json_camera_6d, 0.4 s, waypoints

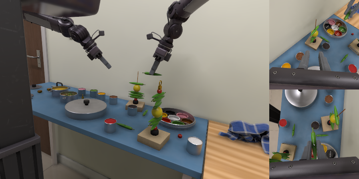R 87 -85 778, -40 85 34, 29 -24 93, 13. L -140 -127 856, 62 69 37, 24 28 -93, 25. Base. Camera 1188, 7 -96 -27
{"right": {"position": [0.087, -0.085, 0.778], "rotation": [-0.871, -0.466, 0.156, 0.292, -0.235, 0.927], "gripper": 0.013}, "left": {"position": [-0.140, -0.127, 0.856], "rotation": [0.748, -0.664, -0.012, 0.238, 0.285, -0.928], "gripper": 0.025}, "base": [0.000, 0.000, 0.000]}

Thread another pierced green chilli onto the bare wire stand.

{"right": {"position": [0.025, -0.126, 0.871], "rotation": [-0.888, -0.450, 0.098, 0.230, -0.247, 0.941], "gripper": 0.010}, "left": {"position": [-0.141, -0.127, 0.857], "rotation": [0.748, -0.664, -0.012, 0.238, 0.285, -0.929], "gripper": 0.025}, "base": [0.000, 0.000, 0.000]}
